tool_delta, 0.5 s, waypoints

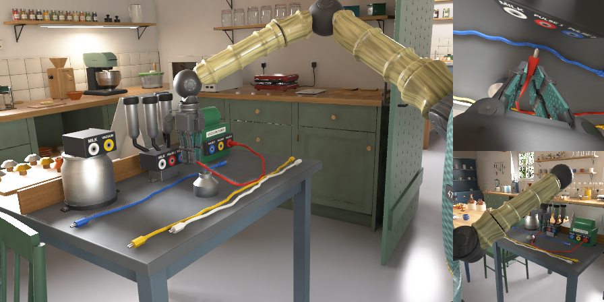R -125 343 1273, -1 100 -1, 59 1 81, 16. Camera 433, -1 25 97, 100 4 0

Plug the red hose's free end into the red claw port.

R513503510499500500484
